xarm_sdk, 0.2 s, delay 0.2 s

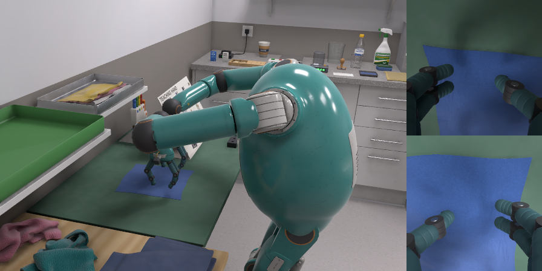R 442 -96 49, 0 -1 -100, -99 -12 0, 48, tips 0 -33 146, 12 33 147, -12 32 146. L 417 55 47, -3 0 -100, 99 12 -3, 49, tips 0 34 146, 12 -32 147, -12 -33 147. Base. Camera -131 1350 776, 27 -89 -36, -95 -31 3
right.set_servo_cartesian([441.6, -95.8, 49.4, 180.0, -0.4, -83.3])
right.set_gripper_position(326)
right.move_thumb(0.0, -32.9, 145.9)
right.move_index(11.5, 32.8, 147.2)
right.move_middle(-11.5, 32.3, 146.4)
left.set_servo_cartesian([417.1, 54.6, 47.4, -178.5, -0.2, 96.9])
left.set_gripper_position(330)
left.move_thumb(0.0, 33.5, 145.7)
left.move_index(11.5, -32.4, 146.6)
left.move_middle(-11.5, -32.5, 146.6)
base.move(0.0, 0.0, 0.0)

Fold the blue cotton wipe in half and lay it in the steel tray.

right.set_servo_cartesian([473.1, -122.3, 50.4, 180.0, -0.4, -84.4])
right.set_gripper_position(325)
right.move_thumb(0.0, -32.8, 145.9)
right.move_index(11.5, 32.4, 147.1)
right.move_middle(-11.5, 32.4, 146.3)
left.set_servo_cartesian([448.5, 54.7, 48.1, -178.6, -0.1, 95.7])
left.move_thumb(0.0, 33.5, 145.8)
left.move_index(11.5, -32.4, 146.5)
left.move_middle(-11.5, -32.9, 146.6)
base.move(0.0, -0.1, 0.0)
